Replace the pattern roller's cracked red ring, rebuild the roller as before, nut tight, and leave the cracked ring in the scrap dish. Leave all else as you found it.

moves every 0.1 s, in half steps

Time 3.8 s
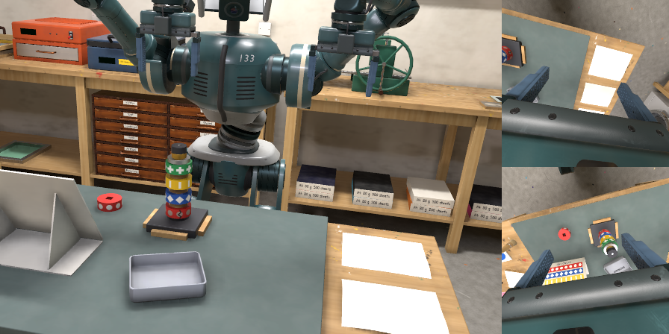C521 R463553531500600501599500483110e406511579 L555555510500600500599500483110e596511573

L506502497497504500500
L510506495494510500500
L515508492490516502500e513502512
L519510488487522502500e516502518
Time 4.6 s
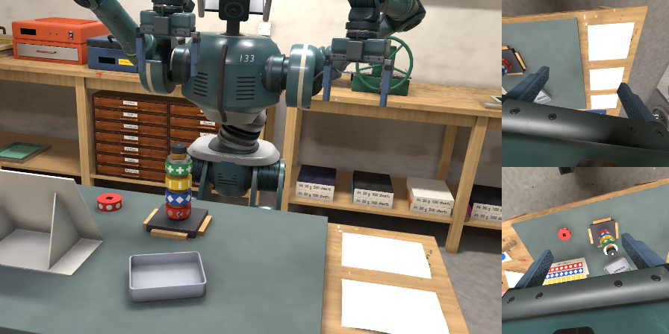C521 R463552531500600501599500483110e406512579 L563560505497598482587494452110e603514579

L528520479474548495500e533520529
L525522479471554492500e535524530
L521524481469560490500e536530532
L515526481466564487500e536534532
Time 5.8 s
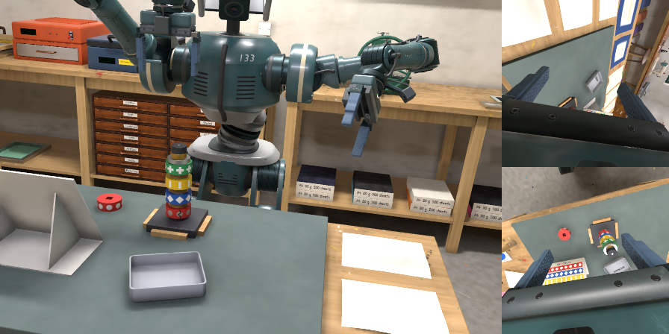C521 R463552531500600501599500483110e406511579 L562577496469569435463428441110e624542593

L438526502447570463500e514572491
L436532503448564462500e509574484
L435534505448560462500e507576481
L434534506448556462500e499576477
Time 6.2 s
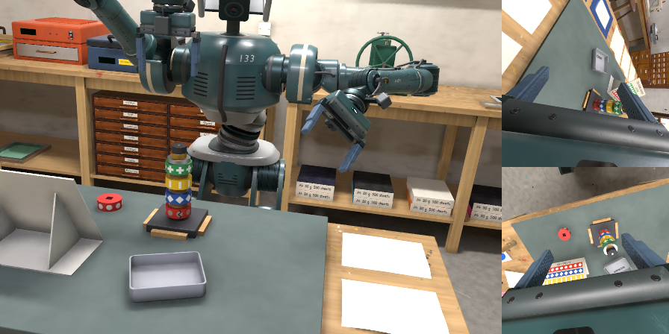C521 R463553531500600501599500483110e406512579 L547584497452552430424435504110e626558590

L430526510448552465500e496574475
L425520515448548468500e491568475
L424510519450544472500e488560475
L427506522453540474500e485552475
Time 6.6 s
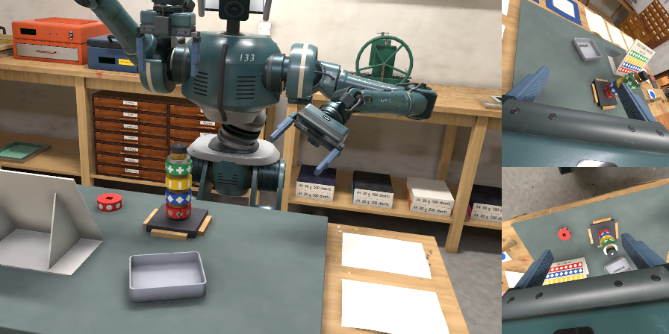C521 R463553531500600501599500483110e406511579 L531588500438540432421464550110e624572584

L433502525455534477500e484546476
L440498523460530484500e484538479
L448496523466524487500e488530483
L458494518471520489500e490520485
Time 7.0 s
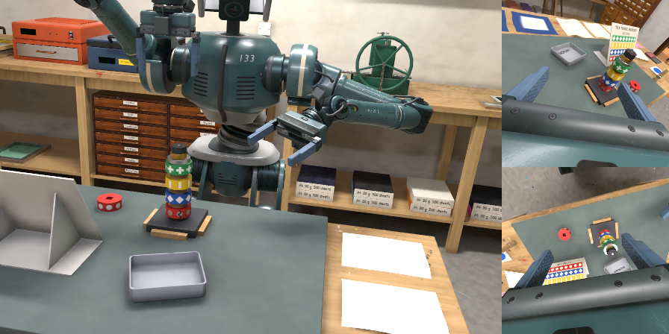C521 R463553531500600501599500483110e406511579 L520588505430530435430488570110e621581580

L468494516477516492500e493516490
L479496510486510495500
L489498506494504497500
hold
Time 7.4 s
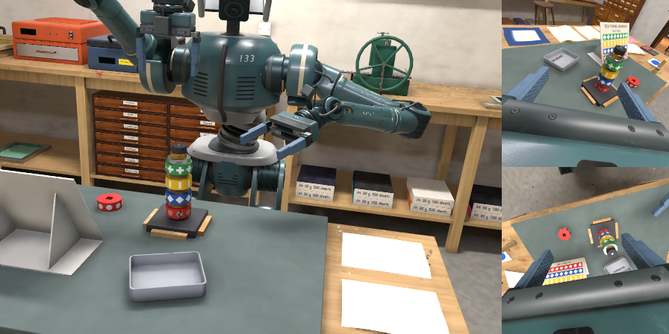C521 R463552531500600501599500483110e406511579 L515587507426526438436500577110e620584578

L500500500500500500500
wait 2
R501502496500516500460 L490512502500500500462
R503506491500538500460 L477524503500502500500
R505512486500568500460 L465538508501504501500
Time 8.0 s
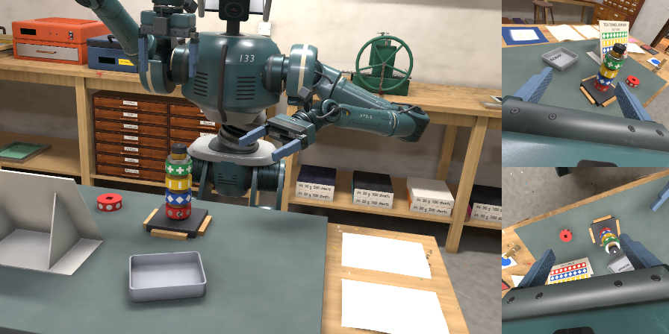C521 R463553531500600501597500475104e407511579 L513588507426526438436500577100e618587577

R507516481500592500460e523482505 L456544508500504500500
R508516477500606500460e529478508 L454548508500504500500
R509516476499610499465e531480505 L452550510500504500500
R509518476499612499500e531484502 L452550510500504500500
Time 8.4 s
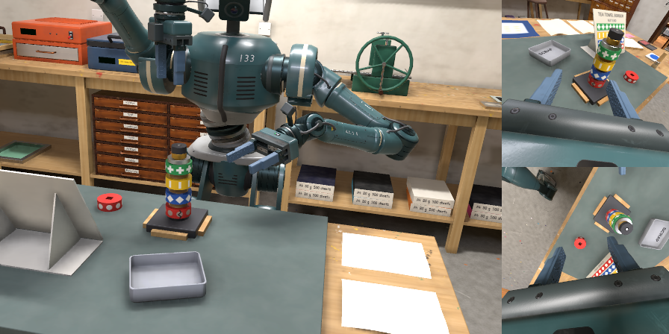C521 R465556526500600500552500415063e412507580 L503599509424526441439500579072e611600574

R508518477500612500500e534484502 L454548508500504500500
R506518476500612500500e537484502 L454548508500506500500
R509518476500610500500e538486500 L455546510e469532492
R509518476500610500500e527498492 L462540508500504500500
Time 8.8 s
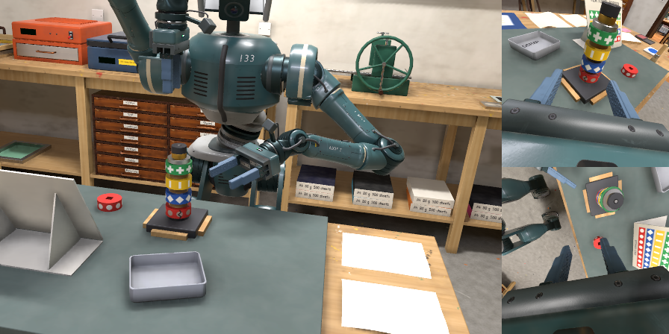C521 R467560521500600500474500403046e420504580 L493609511422526443441500581072e603609572

R508518477500612500500e521506487 L470530505
R506518476500612500500e515510484 L483518503
R509518476499612501500e512512481
R509518476499612501500e511516477
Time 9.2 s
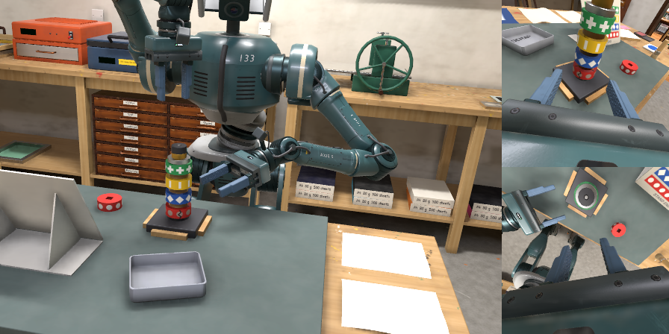C521 R468564516500600500412500453046e424506576 L489614512421526444442500582072e600613572

R508518477500610500500e511516480
R506518476499612499500e512516481
R508518477500612500500e512520478
R509518476500612500500e516518480
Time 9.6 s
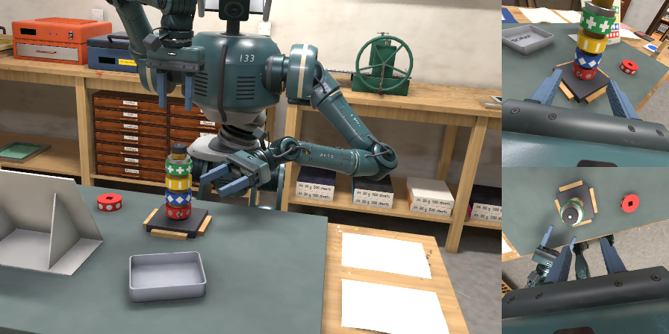C521 R470568511500600500405500531046e426510572 L489614512421526444442500582072e600613572

R509518476500612500500e516516480
R508518477499612501500e512520478
R506518476499612501500e514520480
R506518476500608500500e515520481 L500500500
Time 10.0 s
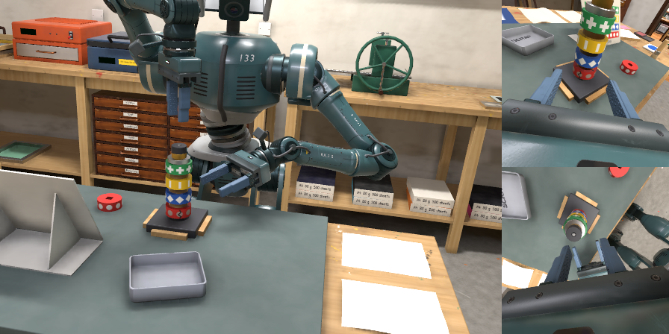C521 R472572506499600500457500590046e430514568 L489614512421526444442500582072e600613572

R508516477499604499500e511522480
R505512483499582499500e508518486
R504508490500554500500e510510493
R503504494500528500500
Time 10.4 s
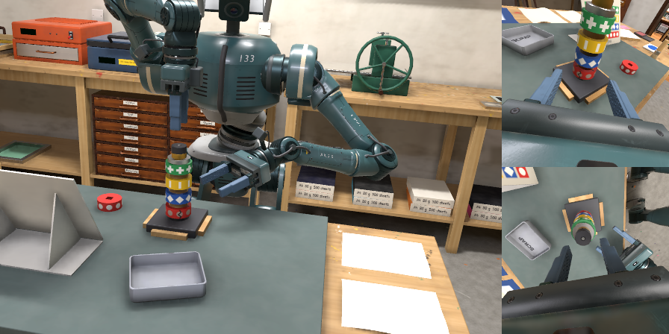C521 R473574502500600500515500599046e432517565 L489614512421526444442500582072e600613572

hold
hold
hold
R500506500500512500496
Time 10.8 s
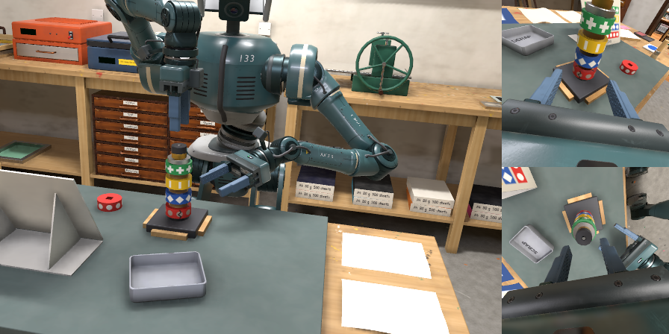C521 R473574502500600500519500598046e432518565 L489614512421526444442500582072e600613572

R501514499500526500500
R501522499500544500500
R501528499500554500500
R503528497500552500500
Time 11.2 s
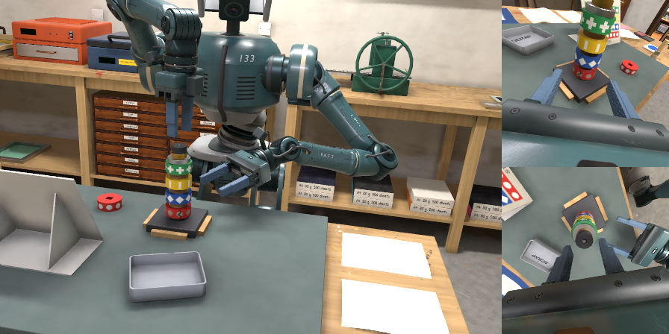C521 R473579501500600500547500588042e433518565 L489614512421526444442500582072e600613572

R503526497500544500500
R501528499500528500500
R499528499
R499526499500502500500
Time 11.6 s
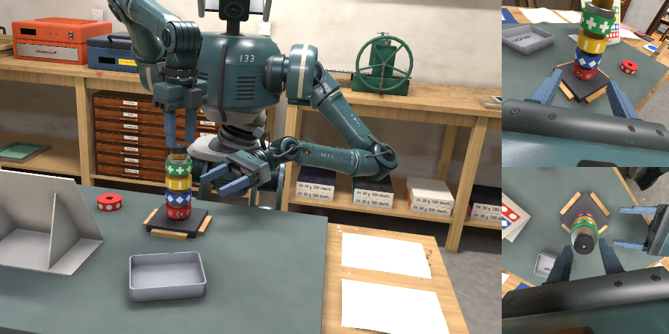C521 R474585501500600500564500576042e434519564 L489614512421526444442500582072e600613572

R500520500
R500512500
R499504501
hold
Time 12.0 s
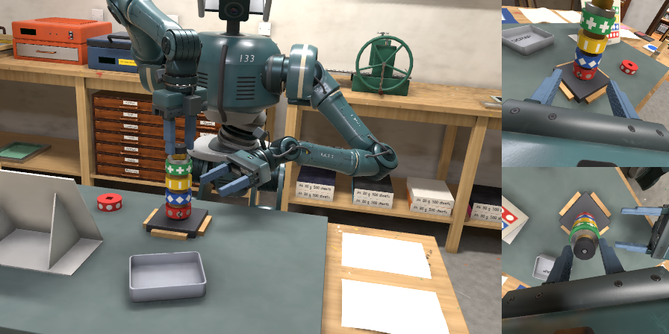C521 R474587501500600500565500576042e434520563 L489614512421526444442500582072e600613572

hold
R501500499500500500460
R501500499500500500460
R500500500500500500460
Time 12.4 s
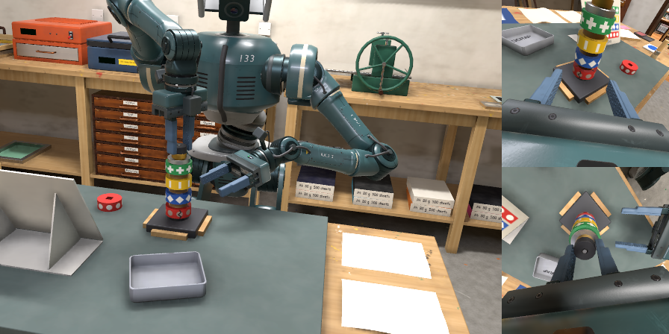C521 R474587500500600500565500576031e434520563 L489614512421526444442500582072e600613572

R500500503500500500467
R500500503500496500500
R501500501500474500500
R500500500500446500500
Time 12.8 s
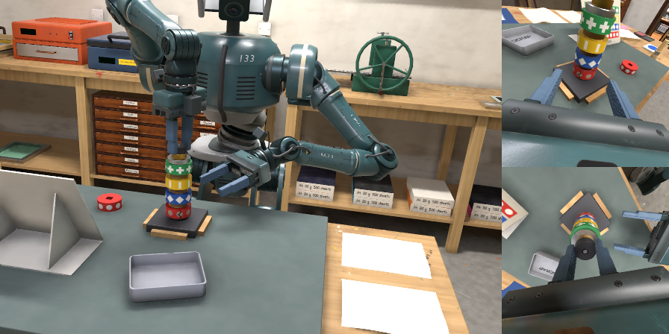C521 R474587500500600500555500584030e433520563 L489614512421526444442500582072e600613572

R500498500500416500500
R500498500500392500500
R500498500500380500500
R500498497500378500500
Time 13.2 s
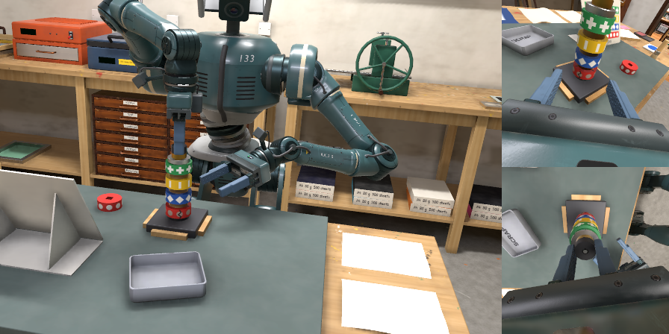C521 R473587501500600500481500598029e429523561 L489614512421526444442500582072e600613572

R500498497500378500500
R500498497500376500500e488516492
R500498497501378501500
R500498497501378501500
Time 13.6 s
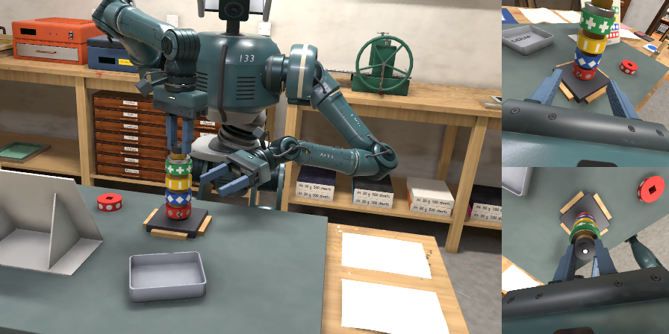C521 R473587501500600500412500547029e426527560 L489613512421526444442500582072e600613572

R500498497501376501500
R501498496501378501500
R501498496501380501500
R501498496500380500500e497512494
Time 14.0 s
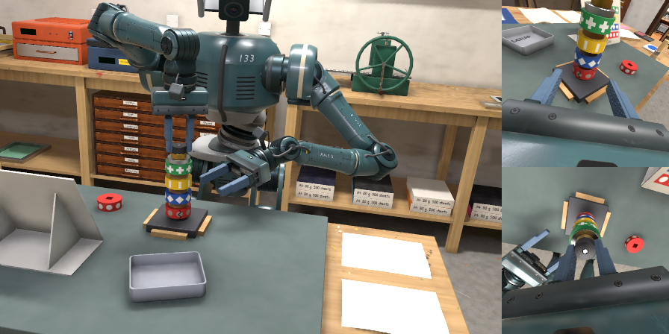C521 R473587501500600500408500461029e424531558 L489613512421526444442500582072e600613572

R503498497500378500500
R503498497499378501500
R503498497499378501500
R503498497499376501500
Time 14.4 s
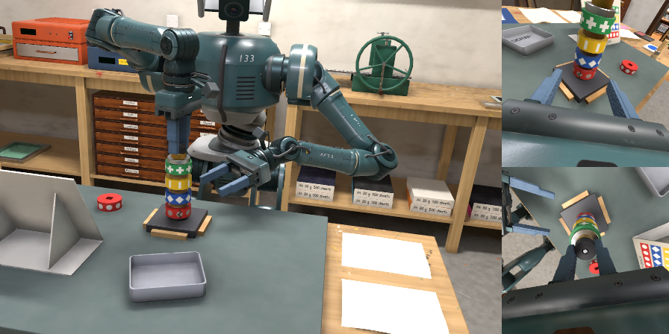C521 R473587501500600500471500404029e422534557 L489614512421526444442500582072e600613572

R503498497499378501500
R503498497499378501500
R503498497499378501500
R503498497499378501500e501508496
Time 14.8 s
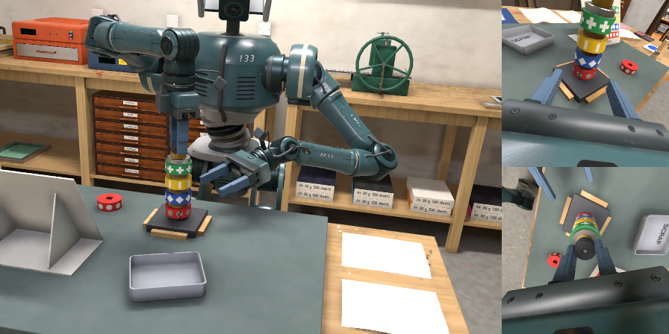C521 R473587501500600500556500417029e421538555 L489614512421526444442500582072e600613572

R503498497499378501500
R503498497499378501500
R503498497500376500500
R503498497500382500500
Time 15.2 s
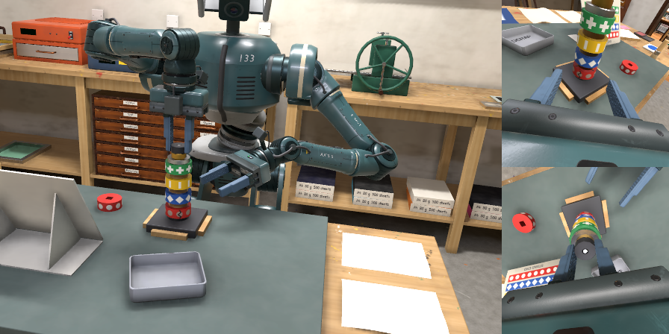C521 R473587501500600500600500491029e421541555 L489614512421526444442500582072e600613572

R501498499499402501500
R501498499499430501500
R501498499499460501500
hold
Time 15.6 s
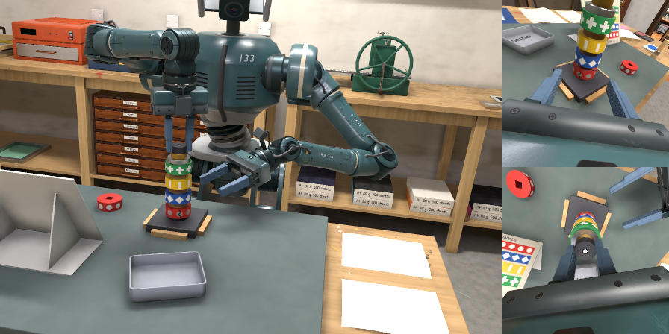C521 R473587501501600500594499534029e421542554 L489614512421526444442500582072e600613572

hold
hold
R501498499500528500510
R503498497500560500500e506486503
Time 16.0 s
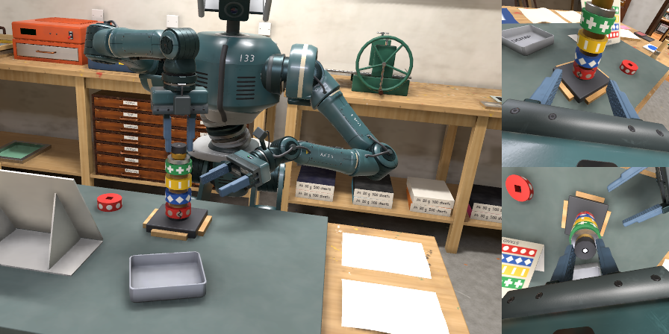C521 R473587500501600500596499528034e421542554 L489614512421526444442500582072e600613572

R503500500500590500500
R501500501499610501500
R499500501500620500500
R500500500500624500500
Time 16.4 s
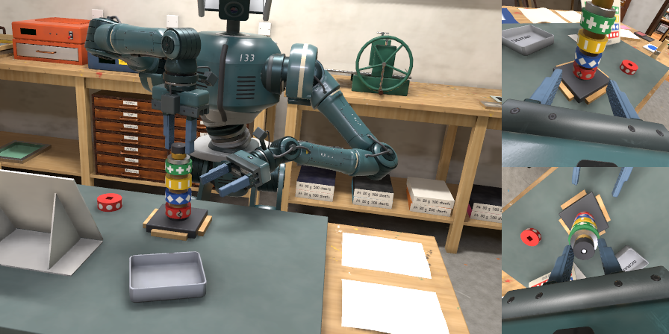C521 R474587500500600500584500446039e421539555 L489614512421526444442500582072e600612572

R500500500500624500500
R500500500499624499500e503482506
R500500500499624499500
R499500501499624499500
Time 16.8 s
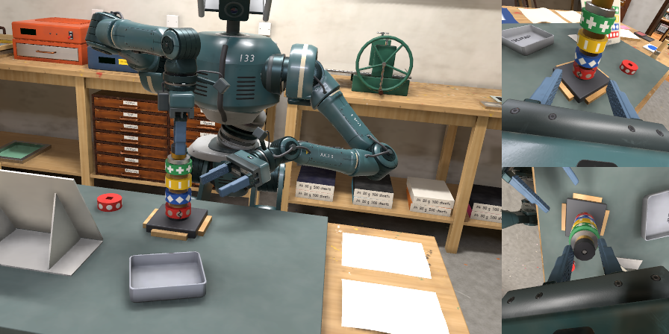C521 R474587500500600500510500400039e422536556 L489614512421526444442500582072e600613572

R500500500500622500500
R500500500500624500500
R500500500499622499500e507480507
R500500500499622499500
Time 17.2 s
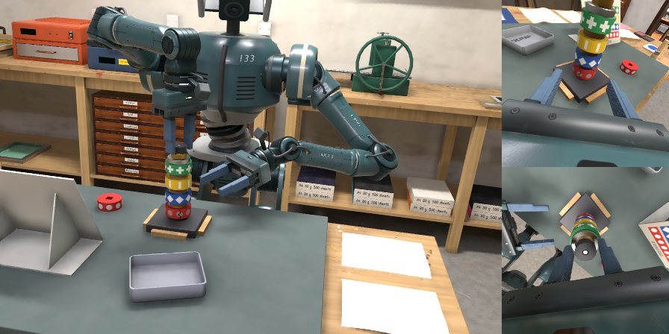C521 R473587500500600500437500422039e423533557 L489614512421526444442500582072e600613572

R500500500500624500500
R500500500500624500500
R500500500499624499500
R499500501499622499500e509478508
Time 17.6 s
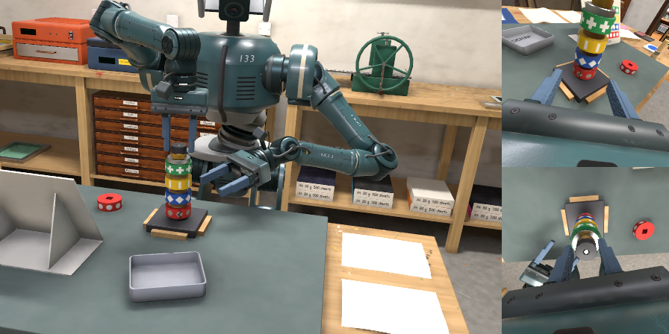C521 R473587500500600500401500512039e425530558 L489614512421526444442500582072e600613572

R499500501500622500500
R500500500500624500500
R500500500500624500500
R500500500500624500500
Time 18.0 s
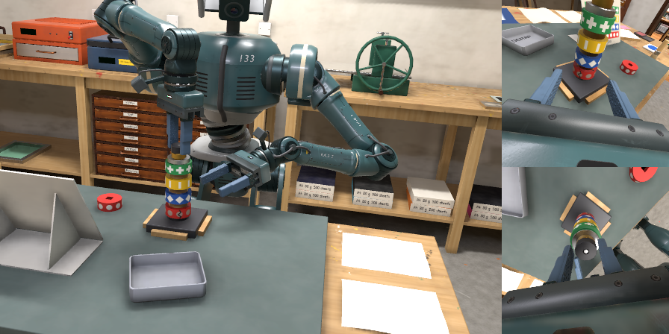C521 R473587500500600500438500579039e427526560 L489614512421526444442500582072e600613572

R500500500500624500500
R500500500500624500500e519476512
R499500501499624499500
R499500501500616500500
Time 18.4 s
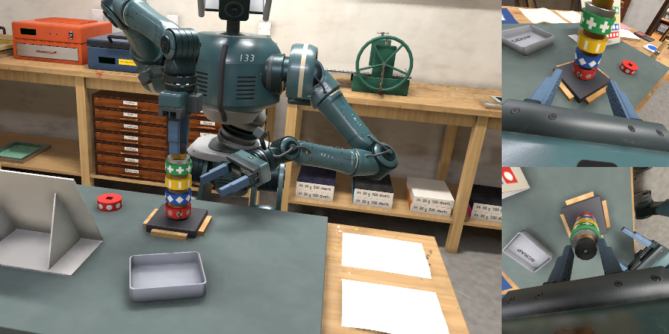C521 R473587501500600500533500594039e431521562 L489613512421526444442500582072e600612572

R500500500500574500500
R501498499500528500500
hold
hold
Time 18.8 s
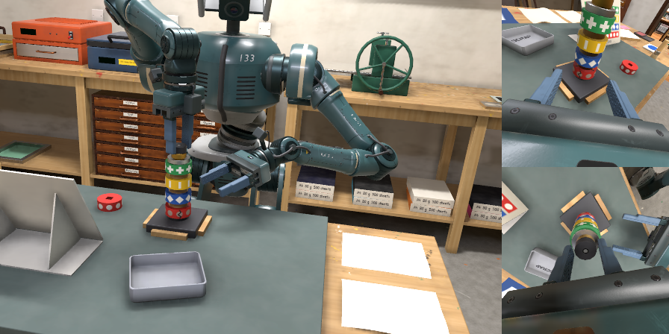C521 R473587500500600500554500584039e433520563 L489614512421526444442500582072e600612572

R500502500500474500460
R500502500500444500500
R500500500500412500500
R500500500500390500500
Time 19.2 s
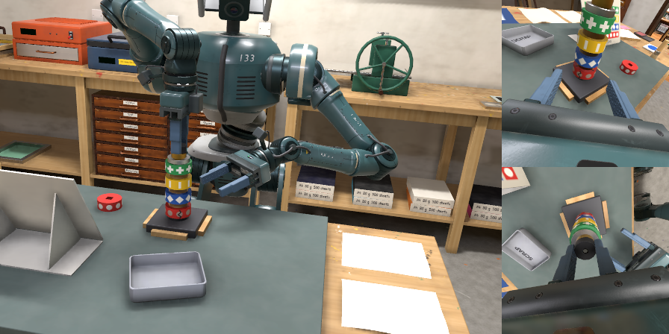C521 R473587501500600500509500600029e431522562 L489614512421526444442500582072e600612572

R500500500500380500500
R500500500500376500500
R499500499500376500500
R499500499500376500500
